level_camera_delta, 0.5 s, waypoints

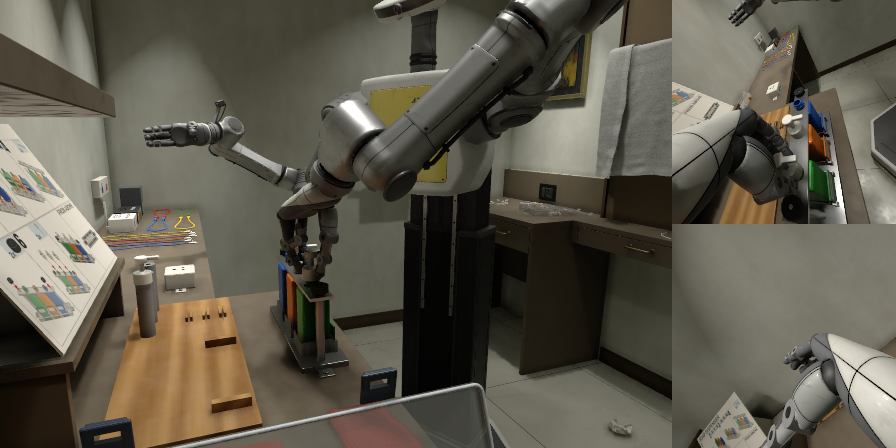R -445 -15 1214, -1 3 -100, -100 9 1, 104, tips 9 -10 133, 25 112 135, 7 113 135, -11 113 131. L -41 206 688, 0 100 0, 73 0 -68, 23, tips 15 -31 134, 25 -71 135, 7 -70 135, -12 -47 60. Base. Camera 361, 0 20 98, 100 1 0

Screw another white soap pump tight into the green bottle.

R500500500 L500505501500512500485t500470489i498515495m500515494r500501500 B501500500
